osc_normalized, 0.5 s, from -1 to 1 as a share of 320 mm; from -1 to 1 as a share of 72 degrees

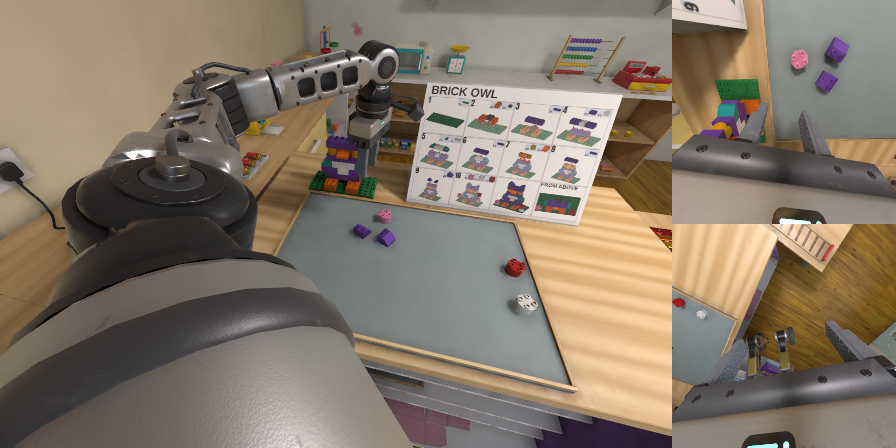R 496 -220 339, 0 0 -100, 0 -100 0, 110. L 412 503 137, 0 1 -100, -85 -52 -1, 44. Base. Head 60 43. Camera 81 72 456, 36 63 -68, 87 -50 0

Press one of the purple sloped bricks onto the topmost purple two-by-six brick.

[0.000, 0.000, 0.000, 0.000, 0.000, 0.000, -1.00, -0.050, -0.322, -0.185, -0.003, -0.001, -0.165, 0.19, 0.000, 0.000, 0.000, 0.000, 0.000]
